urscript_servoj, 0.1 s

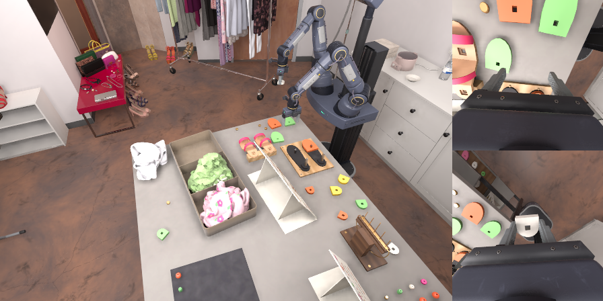R joints -6 7 -6 120 -24 56 53, 353 -251 206, 0 0 -100, -63 -78 0, 46. L joints -40 45 -33 103 4 42 -77, 449 96 110, 0 1 -100, -100 -3 0, 91. Torso joints 558. Base. Camera 1206 1257 1241, -18 -68 -71, -95 32 -7
servoj([-0.1035, 0.1191, -0.0993, 2.0928, -0.4166, 0.9695, 0.9283]) # right
rq_move(148) # right
servoj([-0.7032, 0.7905, -0.5680, 1.8008, 0.0746, 0.7330, -1.3399]) # left
rq_move(44) # left
set_torso([0.558])
set_base([0.000, 0.000, 0.0000])

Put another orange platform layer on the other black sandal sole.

servoj([-0.1034, 0.1175, -0.0991, 2.0915, -0.4150, 0.9727, 0.9266]) # right
rq_move(171) # right
servoj([-0.7435, 0.9193, -0.5235, 1.6697, 0.1183, 0.7577, -1.2475]) # left
set_torso([0.557])
set_base([0.000, 0.000, -0.0001])
